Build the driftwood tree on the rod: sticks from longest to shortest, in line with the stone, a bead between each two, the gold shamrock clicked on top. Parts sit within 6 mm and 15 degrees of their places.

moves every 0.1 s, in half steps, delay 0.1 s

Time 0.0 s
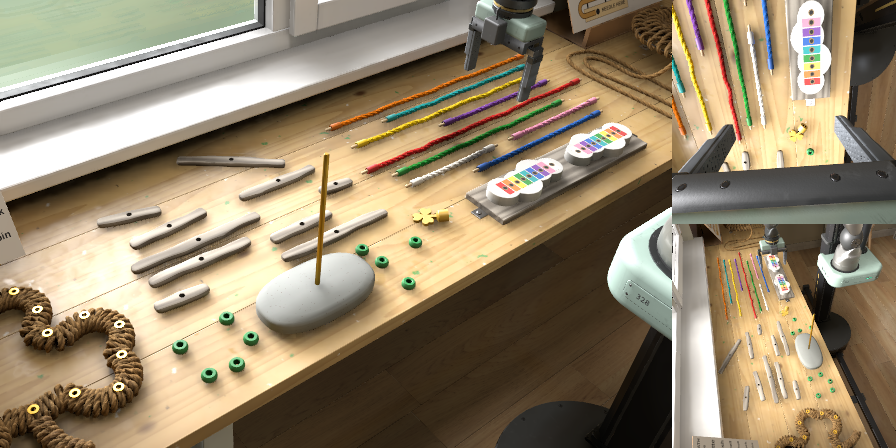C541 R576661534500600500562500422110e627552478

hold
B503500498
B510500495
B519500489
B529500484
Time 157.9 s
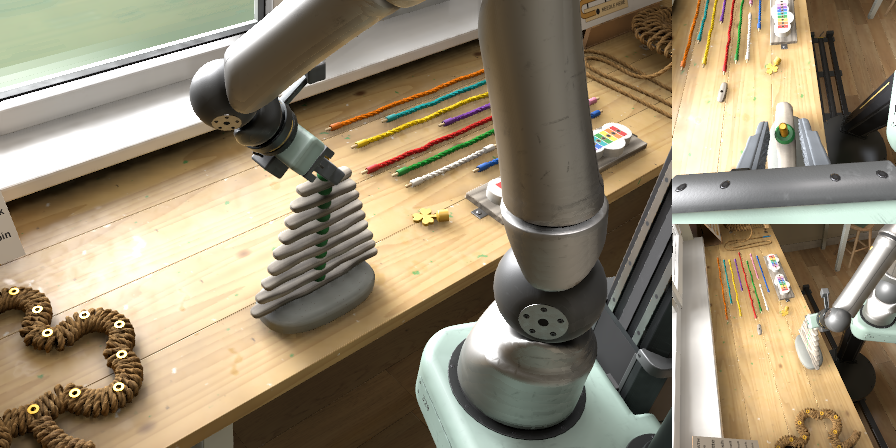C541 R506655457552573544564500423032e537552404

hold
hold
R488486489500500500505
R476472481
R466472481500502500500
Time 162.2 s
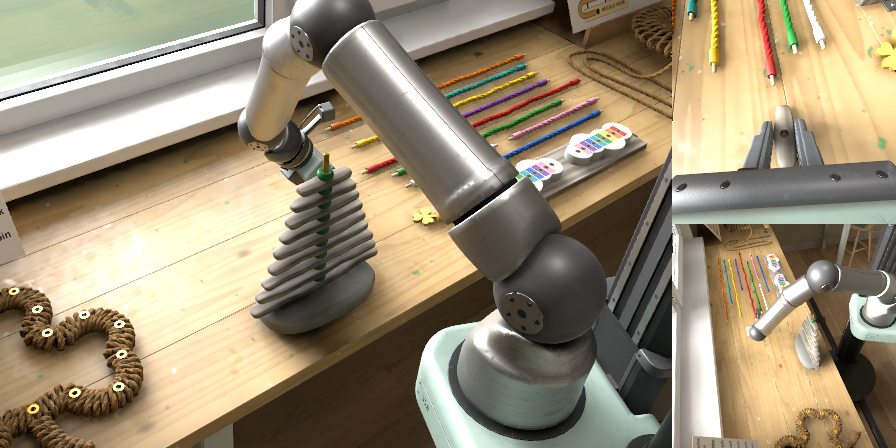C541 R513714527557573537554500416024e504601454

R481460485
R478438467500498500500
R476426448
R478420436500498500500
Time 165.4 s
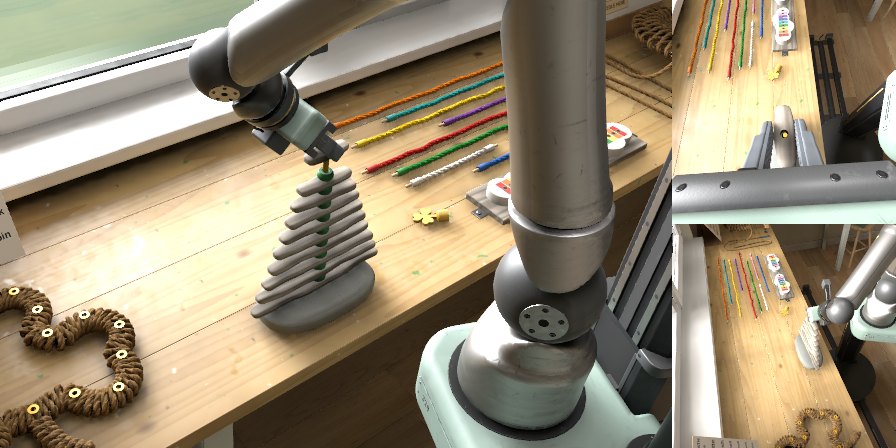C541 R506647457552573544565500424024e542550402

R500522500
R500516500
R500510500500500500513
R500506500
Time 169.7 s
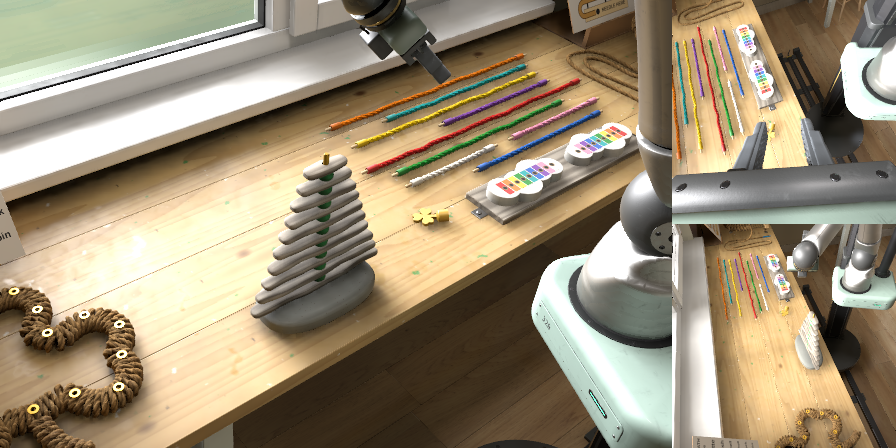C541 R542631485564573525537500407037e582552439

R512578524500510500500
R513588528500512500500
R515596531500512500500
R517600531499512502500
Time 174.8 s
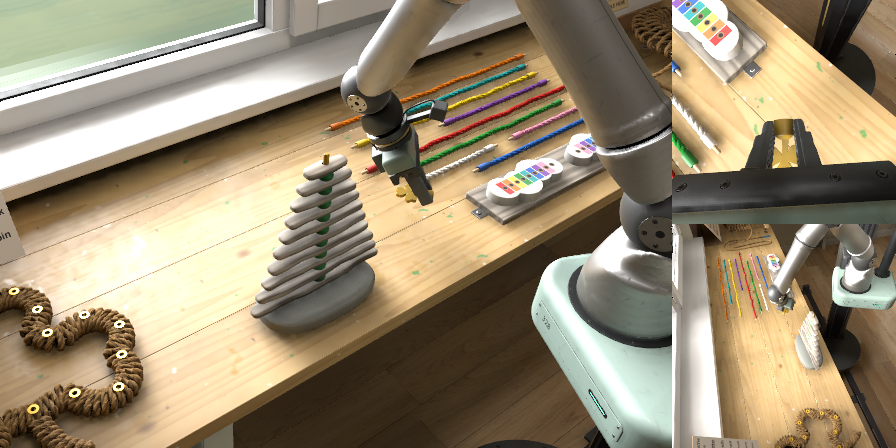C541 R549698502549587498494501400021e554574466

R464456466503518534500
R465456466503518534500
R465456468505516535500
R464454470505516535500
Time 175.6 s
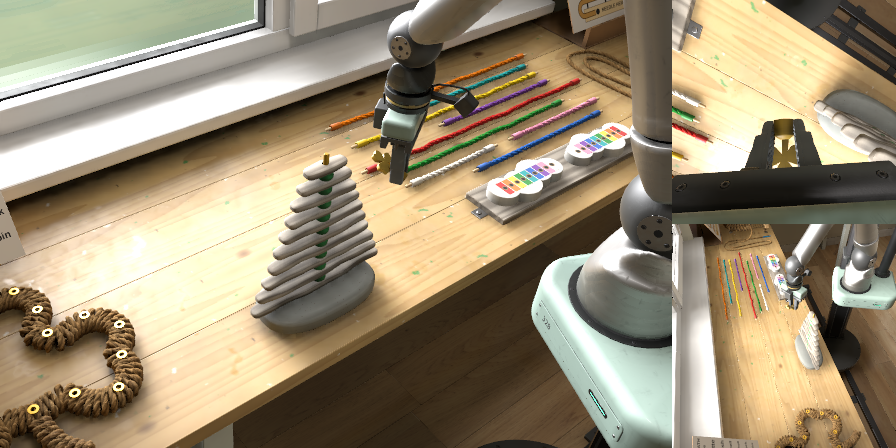C541 R533678488499600501468500405020e581554450

R468442473512516532500
R470440473512516532500
R471438476512516532500
R471434476515516531500
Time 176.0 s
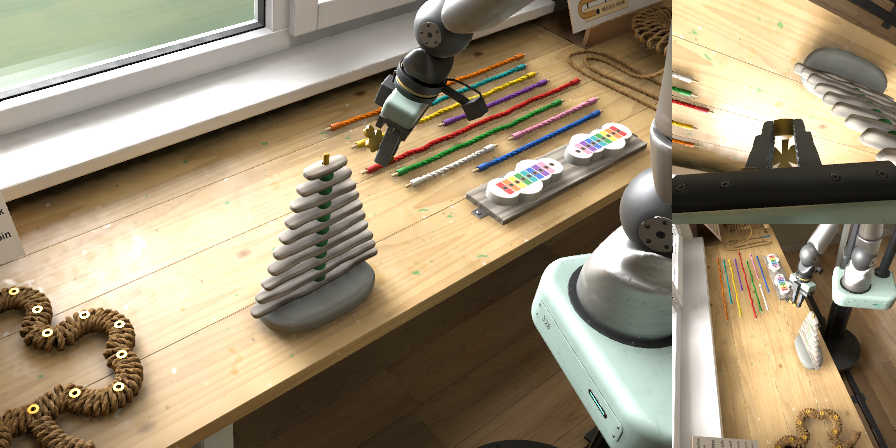C541 R526665482476596512457500410020e596549439

R470434471517516531500
R469436467517518529500
R468438463518518527500
R467442460518518527500
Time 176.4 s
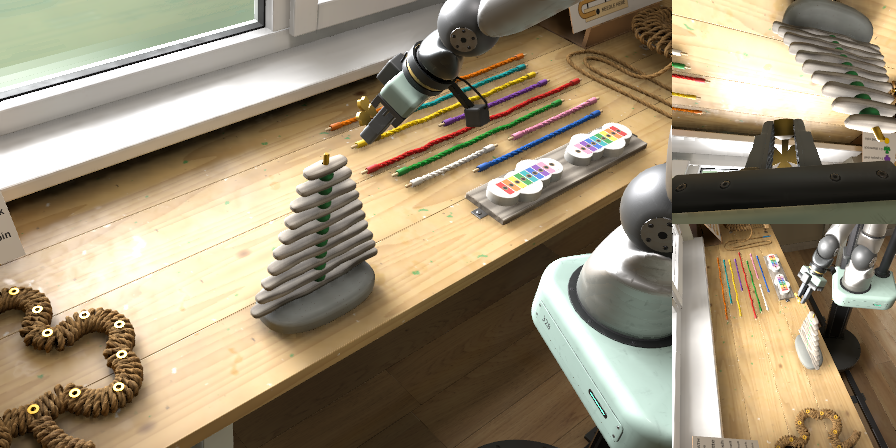C541 R520650475457586528445501416021e611547430

R466454458518518525500e515506436
R466466456519518524500e496508429
R464480455517518521500e485508440
R466490456516518519500e475508452
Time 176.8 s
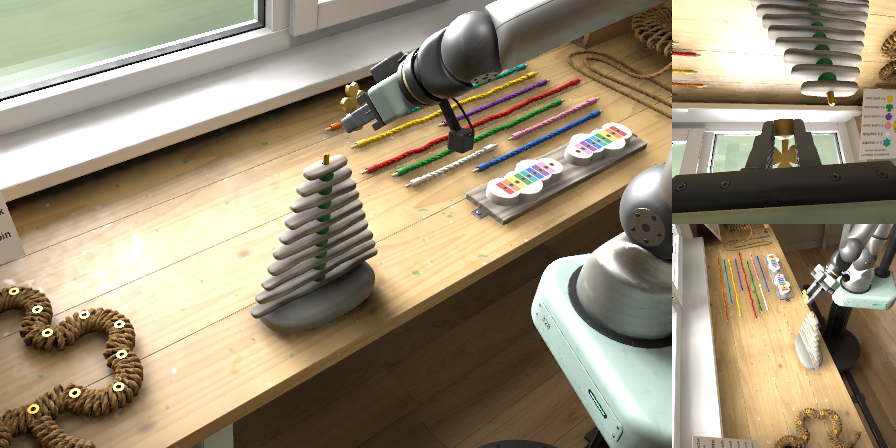C541 R511641465447570548433501426021e613549413

R468498458516516519500e468506465
R472506464514514516500e461504482
R475512471513514514500e455506482
R482510481510510511500e465506483
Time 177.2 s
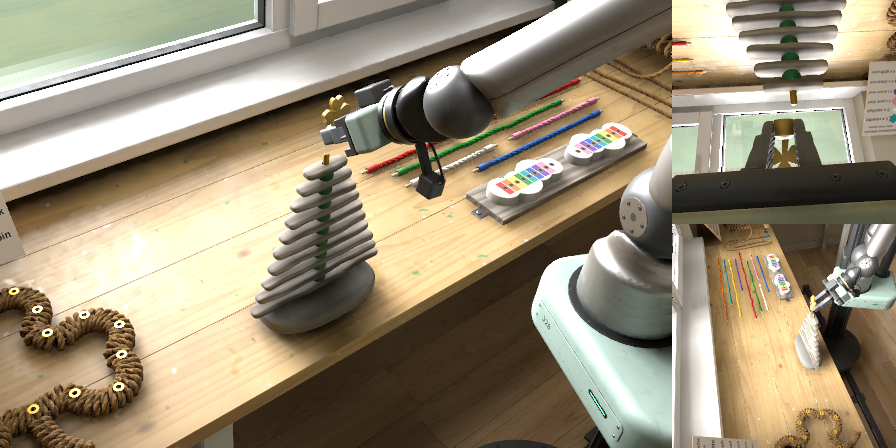C541 R506641458446559561425501433021e608550409

Re486502492
hold
hold
hold
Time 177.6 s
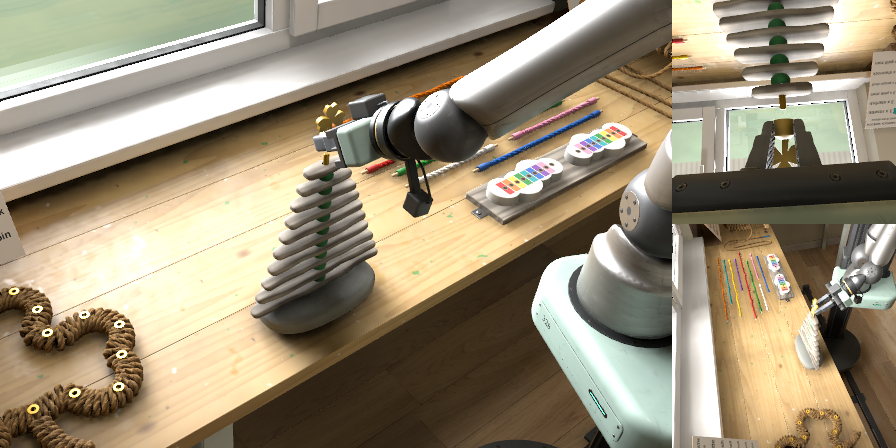C541 R504642457446555564423500436021e603551407

R501504498
R499508498
R499510498
R500510500
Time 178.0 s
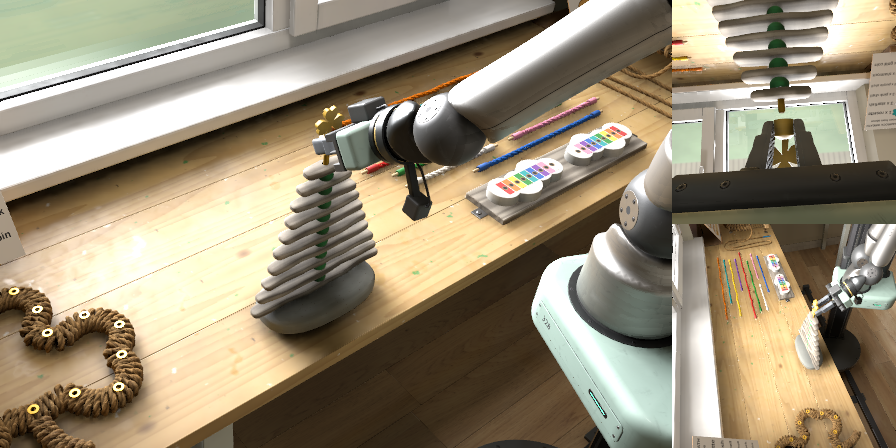C541 R504643456446555564423500436021e602551406

R500510500
R500508500
R500506500
R500506500
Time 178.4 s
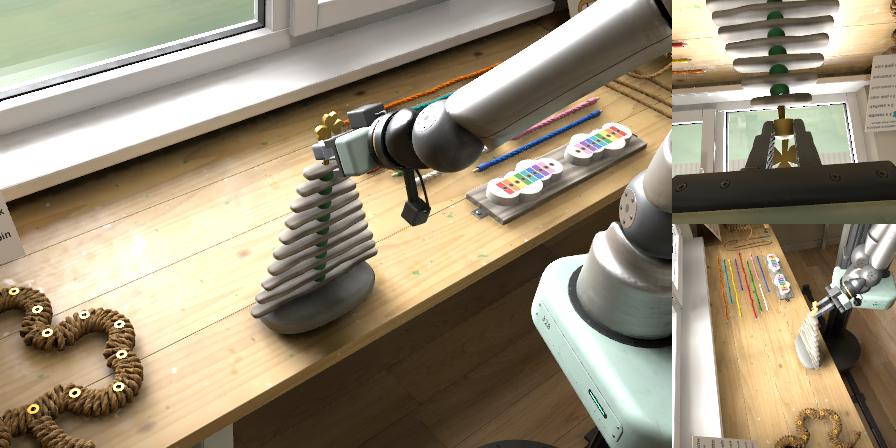C541 R504645456446555564423500436021e601552403

R500508500
R501510498
R500512500
R501510498
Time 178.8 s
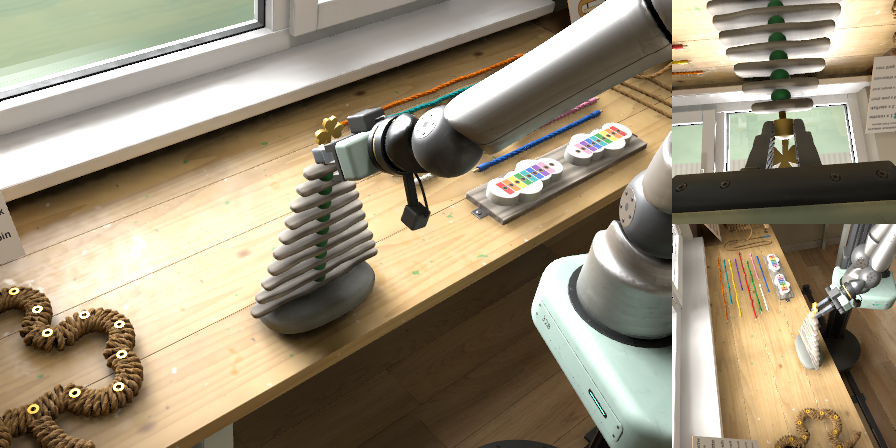C541 R504647456447555564423500436020e599553401

R500508500
R498506499
R499506498
R501508498
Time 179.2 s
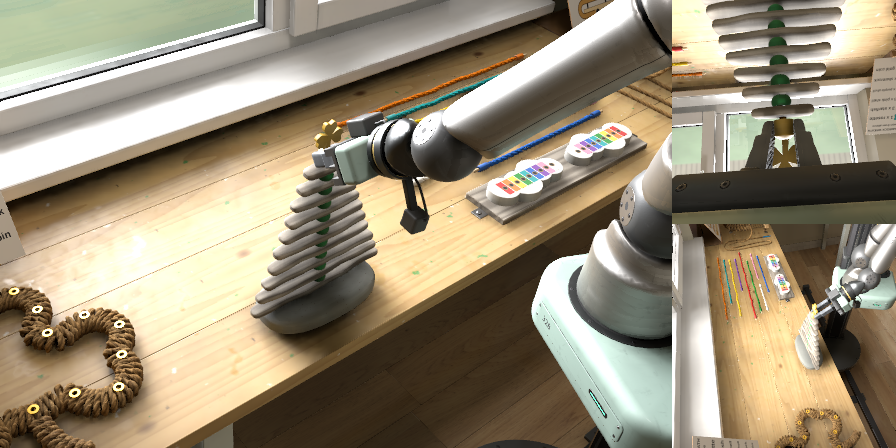C541 R504648456446555564423500436020e598554398

R501510498
R500500500500500500500
R499500498499500498500
hold
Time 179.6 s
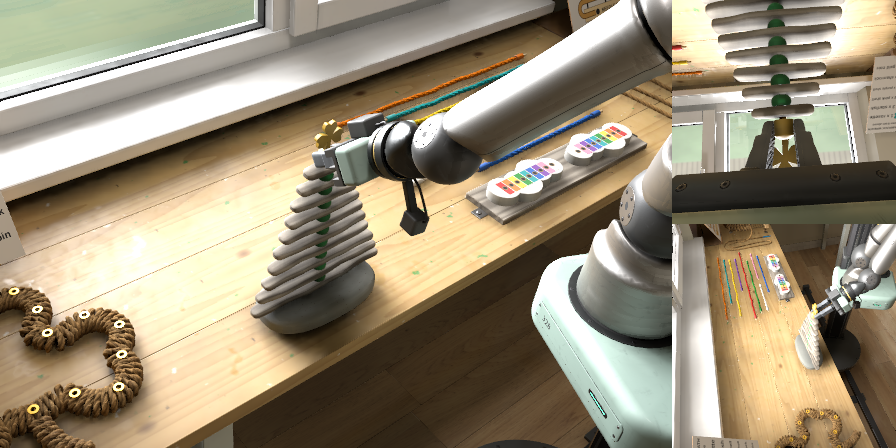C541 R504648456446554565423500436020e598554397

hold
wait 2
R499502498
R499506498498498499500
R499510498
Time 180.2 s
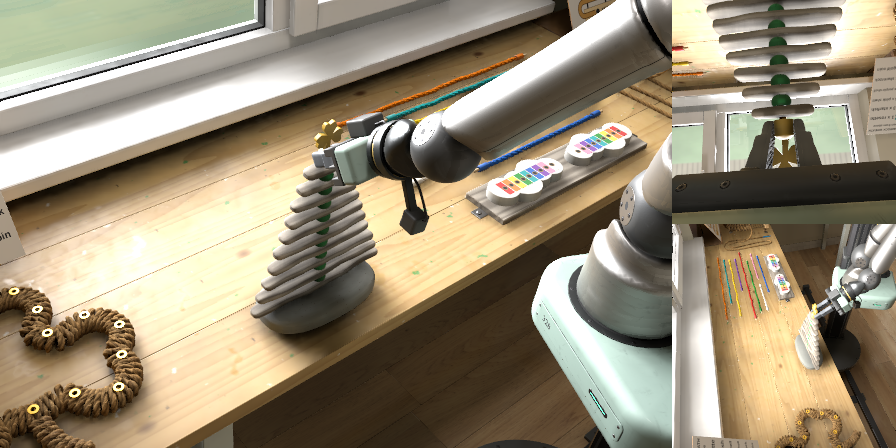C541 R504648456447555565423501436020e598554398

R499512498
R499514498
R499516498
R499514498
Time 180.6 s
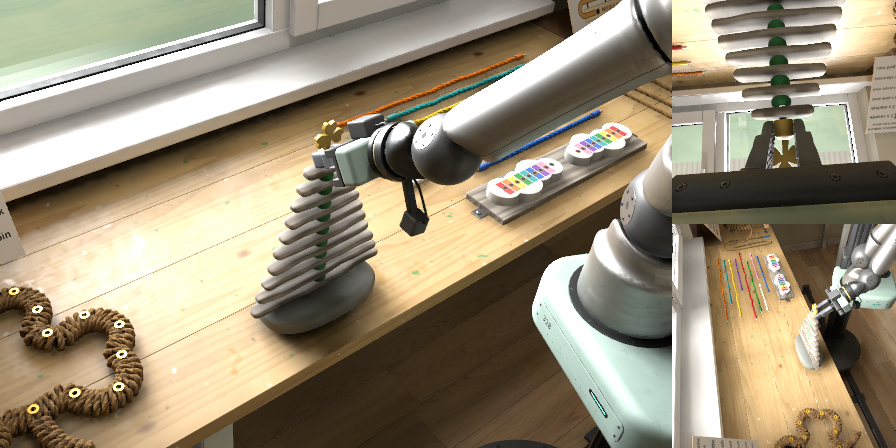C541 R504649456446554565423500436021e597555395

hold
R499510498
R499506498
R499500498
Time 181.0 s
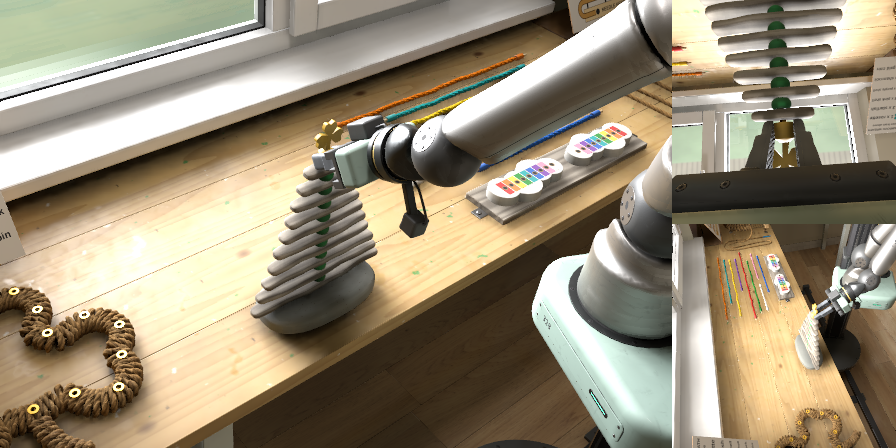C541 R504649456446554565423500436020e597555395

R499498498
R499496498
hold
hold
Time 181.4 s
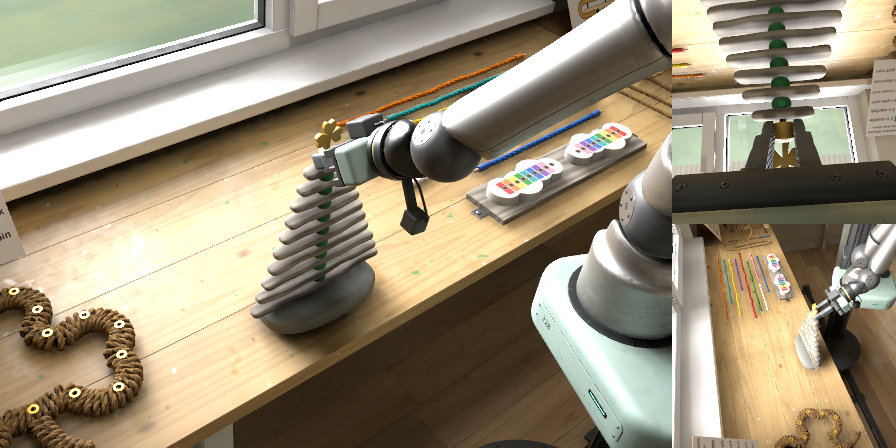C541 R504649456447556564423500436020e598554398

hold
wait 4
R499498498500500500540
R499498498500500500540
R499498498500500500540
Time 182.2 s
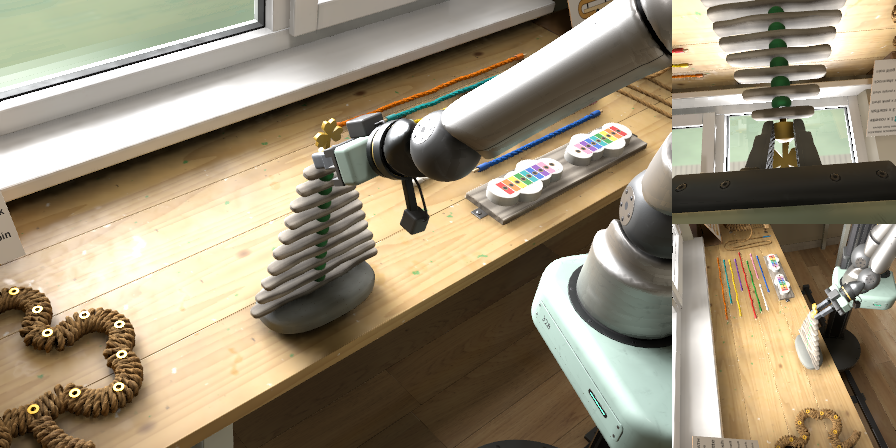C541 R504649456447556564423500436020e598554398

R499498498501500502540
R499498498501500502540
R500500500500500500536
hold
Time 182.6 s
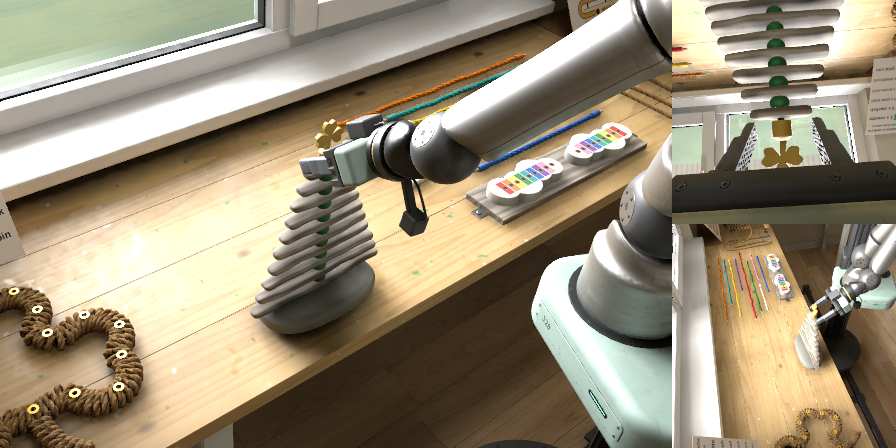C541 R504648456447555564423500436060e598554397

R500500500
hold
hold
R500498500498504499500
R500496500495510497500
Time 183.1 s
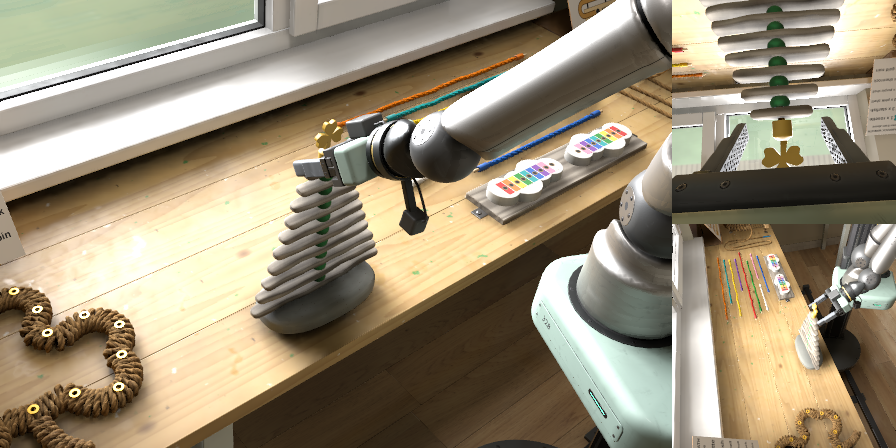C541 R504648456447555564423500436080e598554398

R499496502491518494500
R499496502486526490500
R500494500484530490500
R502494501482532489500
